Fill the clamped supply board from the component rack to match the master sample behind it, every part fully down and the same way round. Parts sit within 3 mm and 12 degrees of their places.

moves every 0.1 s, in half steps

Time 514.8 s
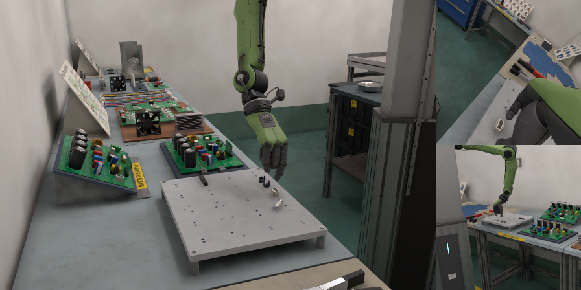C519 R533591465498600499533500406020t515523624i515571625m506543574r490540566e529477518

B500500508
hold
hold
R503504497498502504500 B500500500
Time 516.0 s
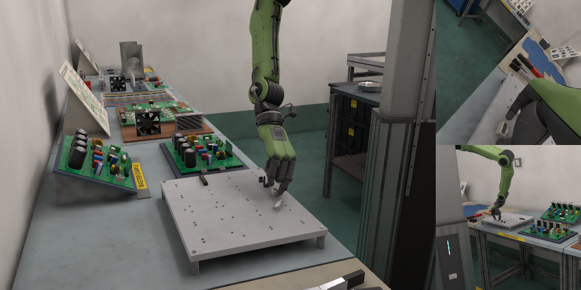C519 R535598461483598495529500404020t515523624i515571625m506543574r490540566e539488523

R502508496498502504500
R502506499
hold
hold
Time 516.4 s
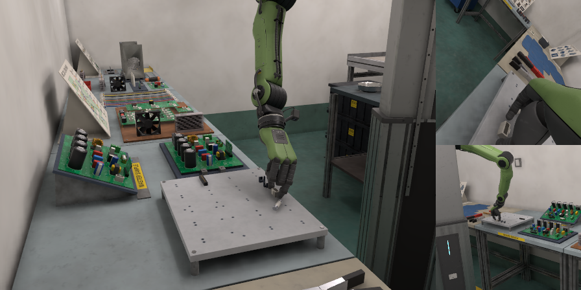C519 R535599461481598494529500404020t515523624i515571625m506543574r490540566e541490524

hold
Rt500505500i500496500
R500500500
Rt500505500i500496500
Rt500504500i500496500
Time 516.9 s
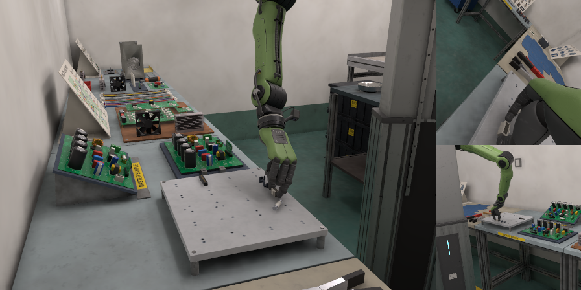C519 R535599461481598494529500404013t515528624i515567625m506543574r490540566e541490524

Rt500504500i500496500
Rt500504500i500496500
Rt500504500i500495500
Rt500503499i500496499
Rt501511496i502489496m500500497r500500498
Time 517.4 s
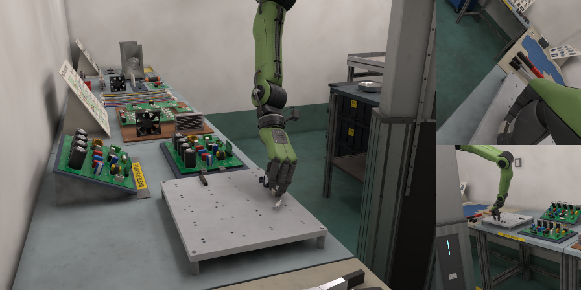C519 R535599461481598494529500404009t515530624i515564626m506543574r490540566e541490524

R498500501t502518493i503482493r500500497
Rt502519494i503482494m500500497
Rm500500497r500500497
Rm500500497r500500497
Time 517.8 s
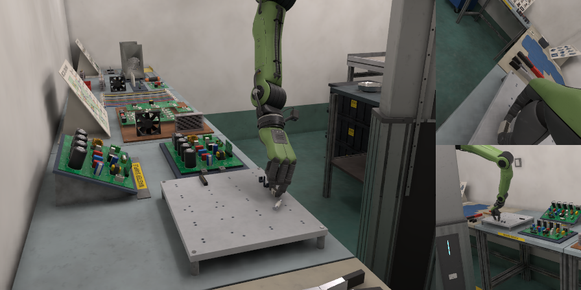C519 R535599461481598494529500404007t515532624i516563625m506544570r490540562e541490523

Rm500500497
Ri502482493m500500497r500500497
hold
R502498499m500500497r500501497
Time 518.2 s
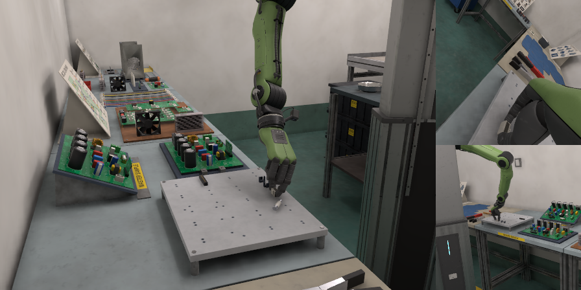C519 R535599461481598494529500404007t515531624i515563625m506544567r490540559e541490523

R499490498502500496500
R497480497502498493500m500500497
R492470493507494492500m500501498r500501499
R487466487509492495500
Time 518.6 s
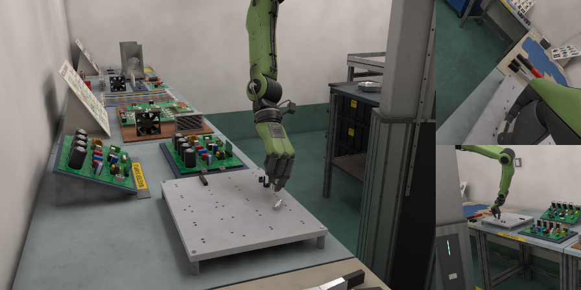C519 R534595460485599497531502405007t515531624i515563625m506544564r490542557e536485521

R478470463508496501500
R471476441505504509500m500501499r500501499
R469484430500516510500
R471494431496526511500
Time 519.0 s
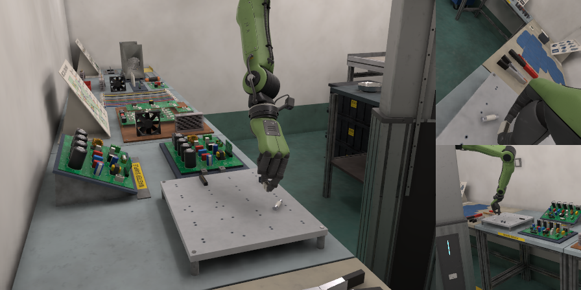C519 R528590448481598501525506403008t515531624i515563625m507545563r490543556e529481513

R477502436493534508500
R482506443491536505500
R486506444491536502500
R488504443493536501500
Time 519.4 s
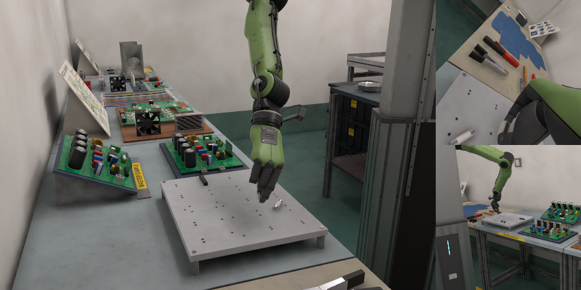C519 R524591437478598501499501400008t515531624i515563625m507545563r490543556e533491513

R489500442493536501500
R489498442494534499500
R488498443494534499500
R487498446494534499500
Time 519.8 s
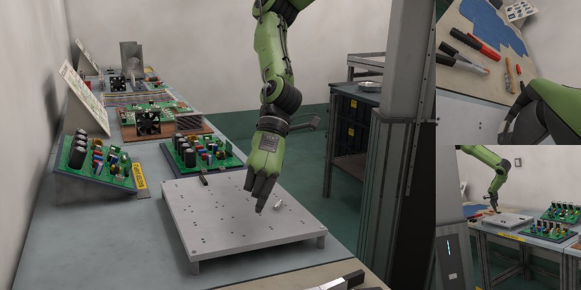C519 R521591425479598502474497403008t515531624i515563625m507545563r490543556e538501509

R491498453496532498500
R493498462497526497500
R496500473497520497500
R496500483499514498500
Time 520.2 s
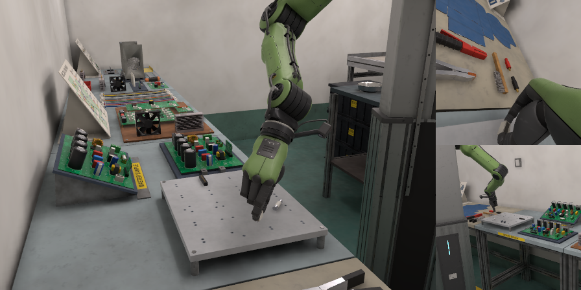C519 R520591418482598504457496410008t515531624i515563625m507545563r490543556e542508504

hold
hold
hold
B500500498
B500500490
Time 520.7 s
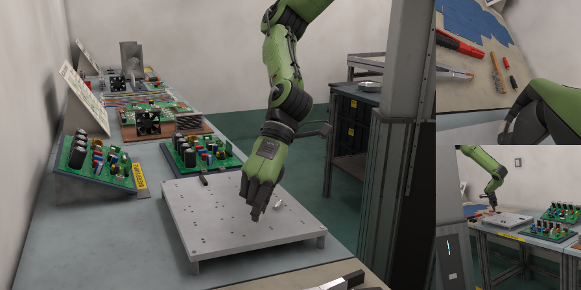C519 R520591418482598504456496410008t515531624i515563625m507545563r490543556e543509504

R502500499 B500500479
R500500500 B500500466
B500500456
B500500446
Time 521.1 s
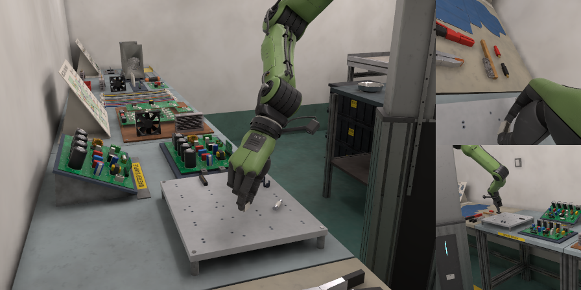C519 R514591431482598506447496415008t515531624i515563625m507545563r490543556e545509512

R500500503 B500500438
B500500431
B500500425
R499498502 B500500421
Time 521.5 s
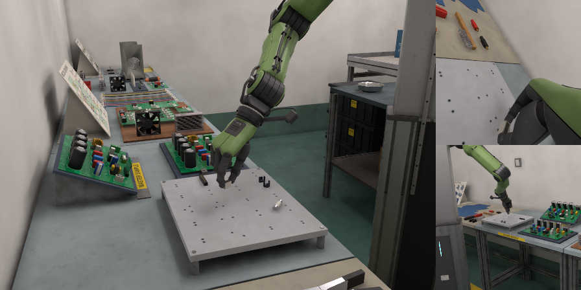C519 R505591459484598510431496428008t515531624i515563625m507545563r490543556e552509530

B500500418
B500500418
B500500418
R501500498500502500500 B500500421
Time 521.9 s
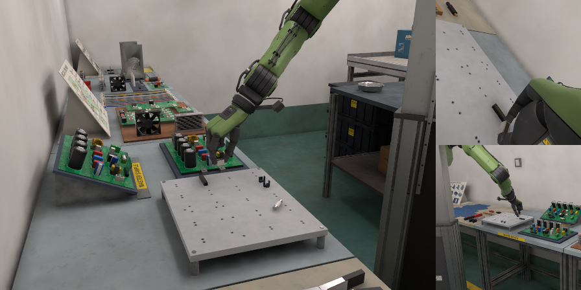C519 R503591492487598513416496446008t515531624i515563625m507545563r490543556e565509551

B500500425
Rt501519493i503483494 B500500430
B500500437
B500500446
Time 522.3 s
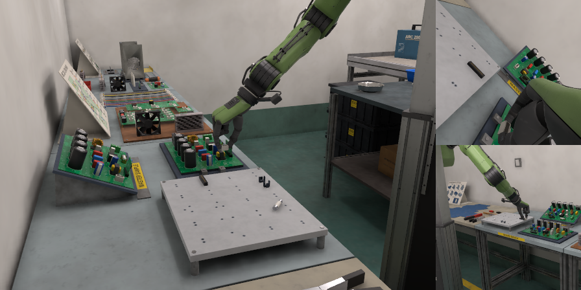C519 R507591519490598515407496465007t515532624i515563625m507545563r490543556e580509565

B500500456
B500500466
R500500496 B500500477
B500500488
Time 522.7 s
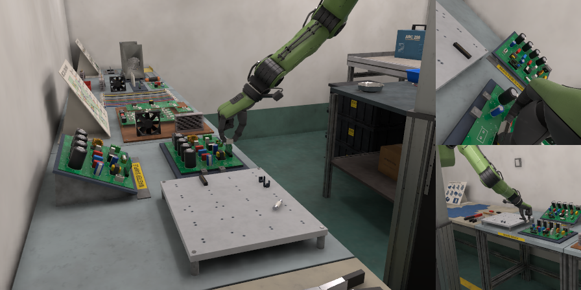C519 R510591531491598516404496473007t515532624i516563625m507545563r490543556e589509571

R498500496500498500500
hold
hold
hold
R500508498
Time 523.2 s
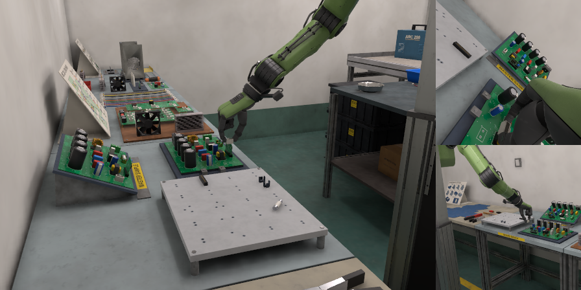C519 R510591531491598516404496473007t515532624i516563625m507545563r490543556e590510571

R500518498
R498526496
R498530496
R496532498500502498500
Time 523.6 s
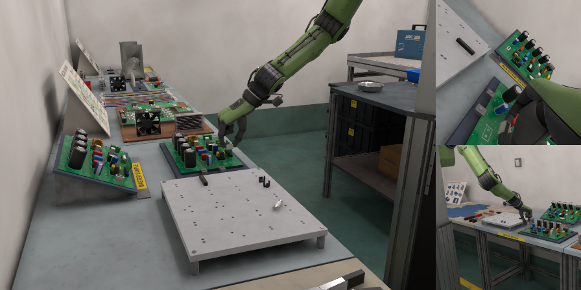C519 R510596530491598516404496473007t515532624i516563625m507545563r490543556e591513567

R496532498
R498528498
R500524496
R500518498
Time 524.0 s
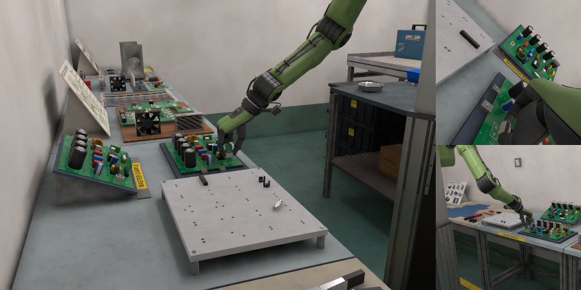C519 R510602529493598516404497473007t515532624i516563625m507545563r490543556e591518562

R500512498500500500500
hold
R500502500
hold
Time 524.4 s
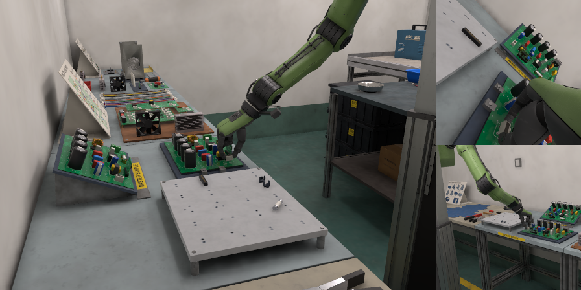C519 R510604529493598516404497473007t515532624i516563625m507545563r490543556e591519561

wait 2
R498502498
R498504496
Rt503518494
R498502498
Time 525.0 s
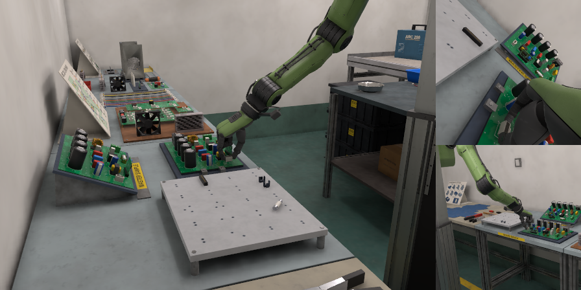C519 R509604529493598516404497473007t515532624i516563625m507545563r490543556e591519560

hold
R500504500
R502506500
R500506498
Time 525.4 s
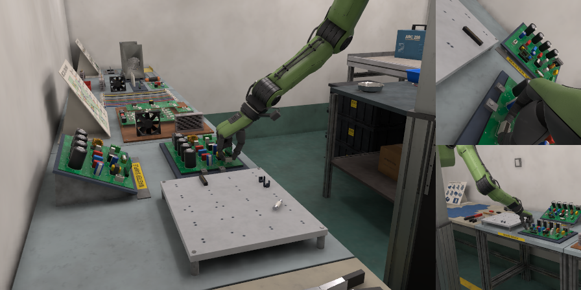C519 R509605529493598516404497473007t516532624i516563625m507545563r490543556e591520559

R500504498
R500504498
hold
hold
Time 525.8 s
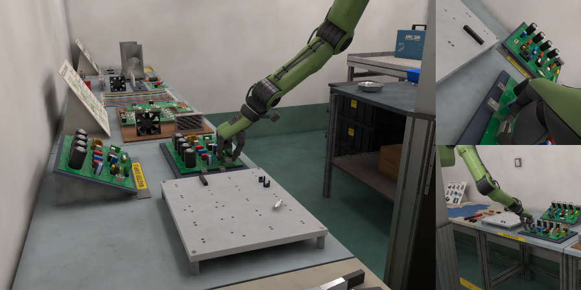C519 R509606529493598516404497473007t515532624i516563625m507545563r490543556e591520559

hold
R500502500
R500504498
hold
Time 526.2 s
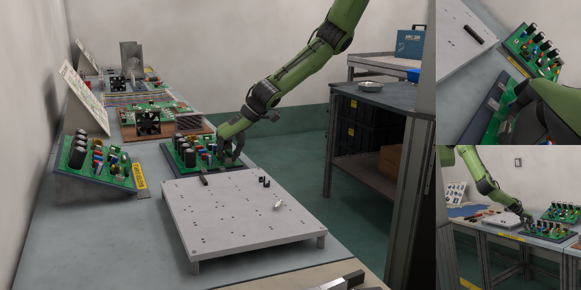C519 R509606528493598516404497473007t515532624i515563625m507545563r490543556e591520558

R502502500500500500500
R502504500
R500506500
R500508500
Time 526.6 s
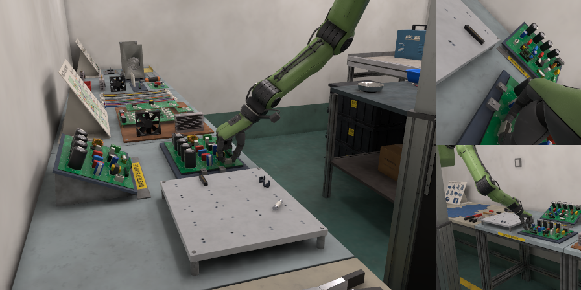C519 R509606529493598516404497473007t514532624i515563625m507545563r490543556e591520558

R500508500
R498500500
R500500500
hold
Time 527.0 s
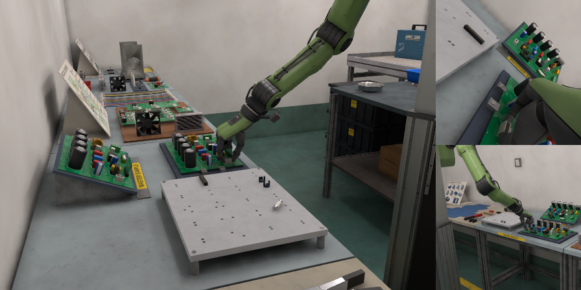C519 R509606529493598516404497473007t515532624i515563625m507545563r490543556e591520558

hold
hold
hold
Rt503517494i503483494
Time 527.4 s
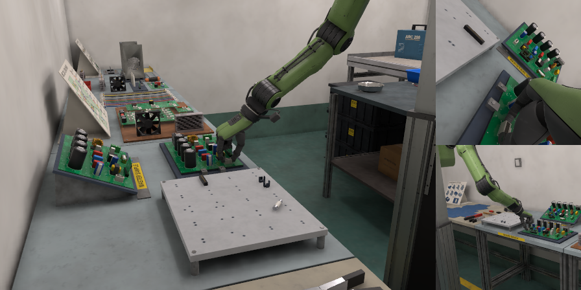C519 R509606529493598516404497473007t515532624i515563625m507545563r490543556e591520558

R502500500t501508498i501492498
R502498500t500499500i500501500
R500498500t500498500i500501500
Rt500497500i500502500
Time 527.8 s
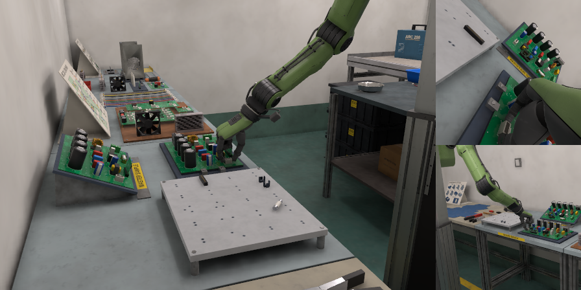C519 R509606529493599516404497473011t514530624i515565625m507545563r490543556e591520559

R500492500t500497500i500503500
R500484500t500497500i500503500
R500472500t500496500m500499503r500499503
R502466500502500500500m500498507r500499505
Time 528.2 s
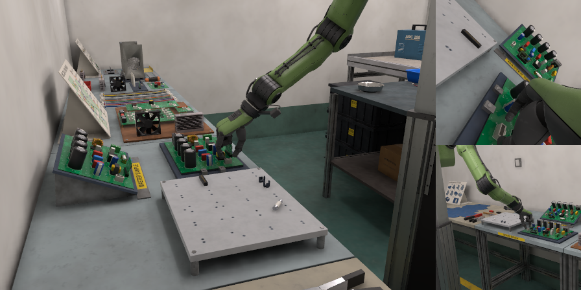C519 R509602529492598516404497473016t514526624i515568625m507545564r490542557e591519561

R502474500i500501500m500498507r500499505
R502490500t501498500m500499507r500499506
Ri500501500m500500502r500499505
Rm500500502r500499504
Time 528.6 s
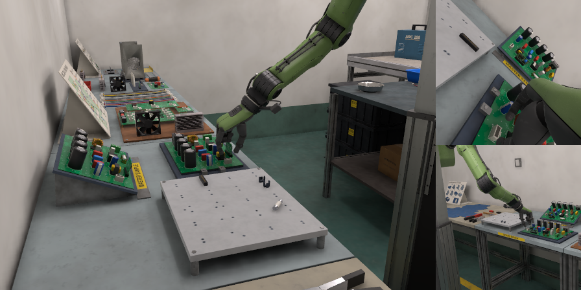C519 R509600529492598517404497473018t515524624i515570625m507543571r490541564e591517563

Rt500503500i500497500m500501503r500499503
R500492500498506500500i500496500
R502484500494514498500
R508482502492524496500
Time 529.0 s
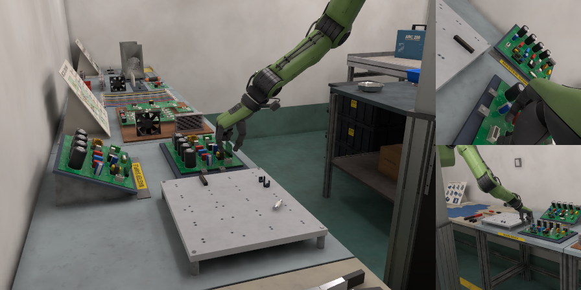C519 R510597529494599514402497480013t515527624i515566625m507544574r490540566e591516564

R516484505492530494500t501507499i501493498m500500498r500500498
R522488505492534492500t500500501i500499500m499500500r500500499
R526494507492534492500t501506499i501493498m500500499r500500498
R528498510492534492500t499498501i499503501m500500501r500500501
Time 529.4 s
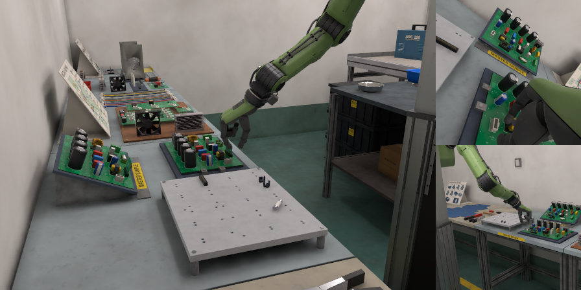C519 R514596530503600509400503504007t516531624i516561624m506544573r490540565e591515566

R528502510492534494500
R532502508494534492500
R534502508496534492500
R533502512496534494500
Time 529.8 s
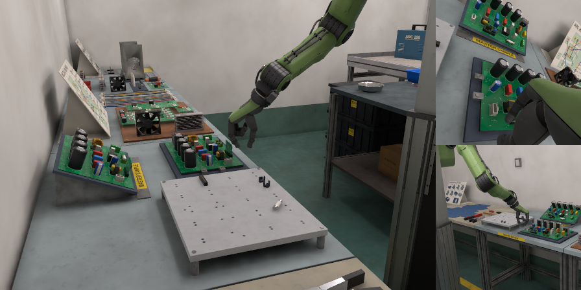C519 R521596532510599503404508528011t515529624i515565625m506544574r490540566e594515566

R531502514496536496500
R531502516498536496500
R531500516498536496500
R529496516500534498500
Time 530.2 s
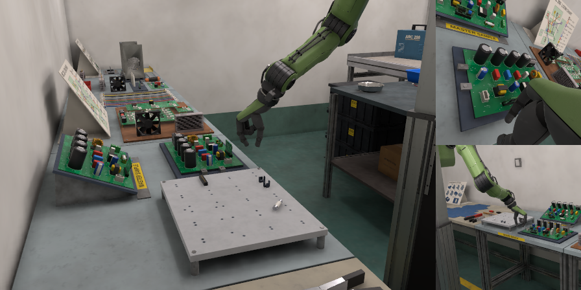C519 R528596535512599498415512552011t515529624i515565625m506544574r490540566e596515566

R527494516500534498500
R527494518502536498500
R527494520502536500500
R525492519504536500500
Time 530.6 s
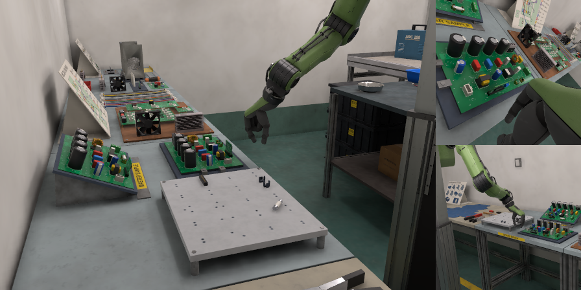C519 R533595539512599496431511572011t515529624i515565625m506544574r490540566e598514567

R523492519504534502500
R521490517504534504500
R521488521506534504500
R521488519506534504500
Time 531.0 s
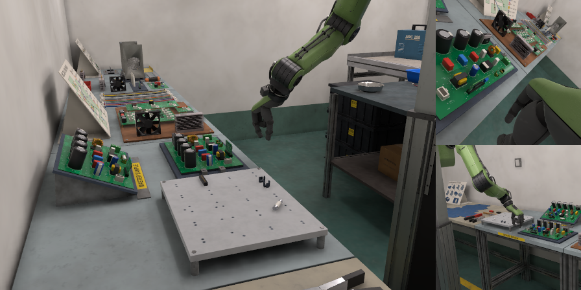C519 R538592543508600497451507587011t515529624i515565625m506544574r490540566e599514567

R523488519508534504500
R525486519508536506500
R525484519508534506500
R525486515508530506500
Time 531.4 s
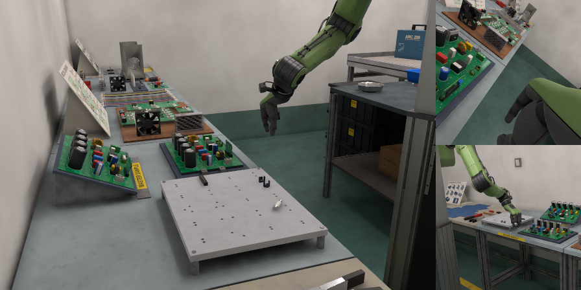C519 R543589547503600501473500596011t515529624i515565625m506544574r490540566e600514567

R525490513506524504500
R519494511506518502500
R514498509504512502500
hold
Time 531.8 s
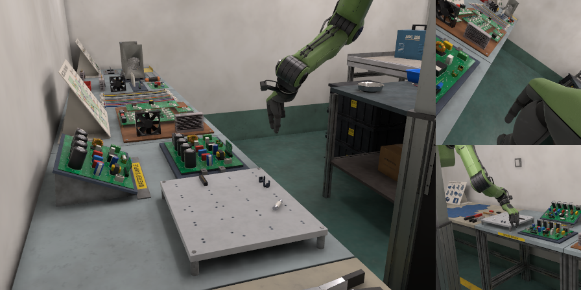C519 R546588549501600504485497599011t515529624i515565625m506544574r490540566e601514568

R502500502500502500500
hold
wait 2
B500500505
B500500514
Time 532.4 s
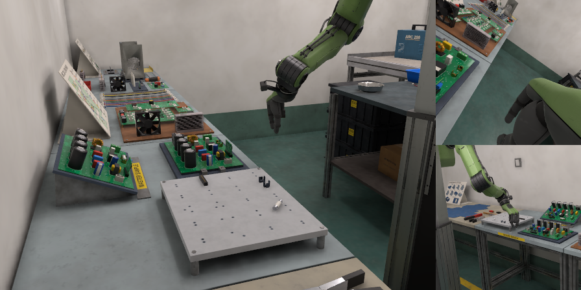C519 R546588549501600504485497599011t515529624i515565625m506544574r490540566e601514567

B500500526
R498498498 B500500537
B500500546
B500500555
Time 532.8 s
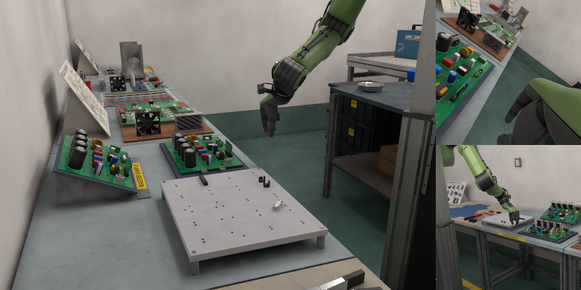C519 R539588538500600504474497596011t515529624i515565625m506544574r490540566e593514563

R500500498 B500500562
B500500570
B500500575
B500500579
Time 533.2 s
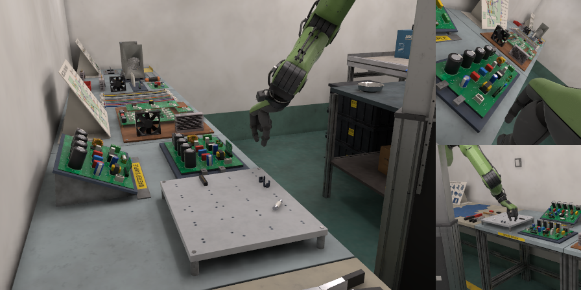C519 R531588515500600504455497589011t515529624i515565625m506544574r490540566e579514552

B500500581
B500500583
B500500584
B500500583
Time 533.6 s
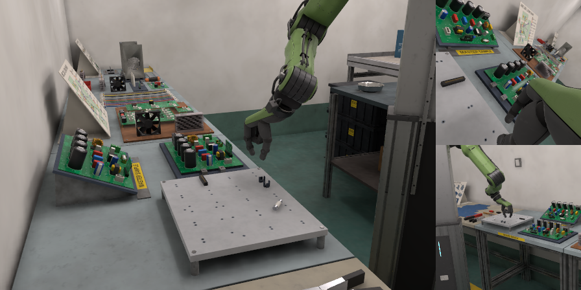C519 R527588488499600504435497576011t515529624i515565625m506544574r490540566e565514535

B500500579
B500500575
B500500569
B500500563
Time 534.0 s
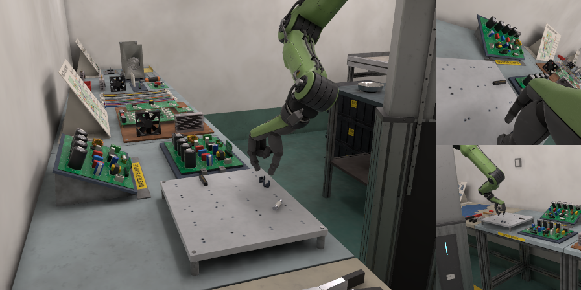C519 R529588463498600503420497560011t515529624i515565625m506544574r490540566e556514517

B500500556
B500500546
B500500536
B500500527
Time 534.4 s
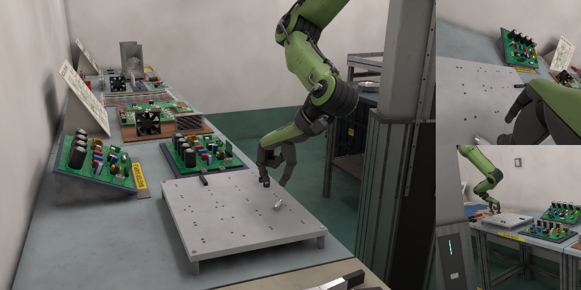C519 R532588449498600503413497549011t515529624i515565625m506544574r490540566e552514505

B500500516
R499500503
hold
R499500503500500500500
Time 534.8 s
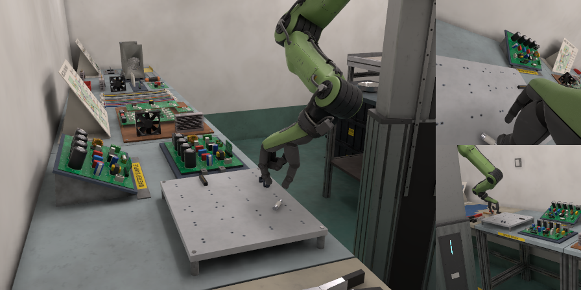C519 R533588447498600503412497548011t515529624i515565625m506544574r490540566e551514502

R500500500
hold
hold
hold
R500506500
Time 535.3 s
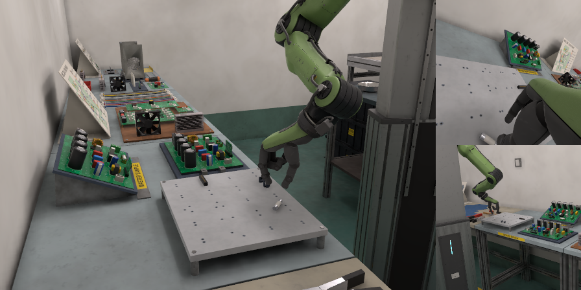C519 R533588448498600503412496548011t515529624i515565625m506544574r490540566e551514502

R502514499501500497500
R503522498502502496500
R502526496502502496500
R502528496501502494500
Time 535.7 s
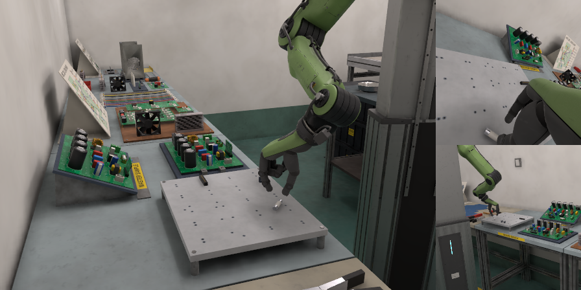C519 R533593447500600504413498549011t515529624i515565625m506544574r490540566e554516501

R502528496
R502526499499500496500
R500524500501500497500
R501518497501500497500
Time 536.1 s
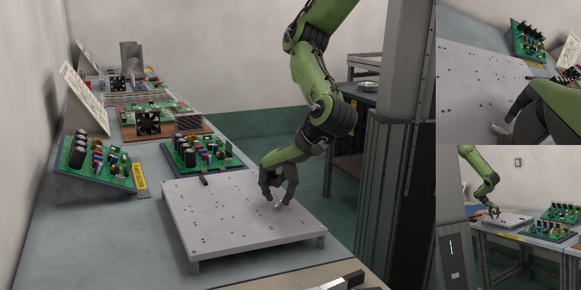C519 R533599447503600505413501549011t515529624i515565625m506544574r490540566e556519499

R502510496
R502504499
R500502500
hold
hold
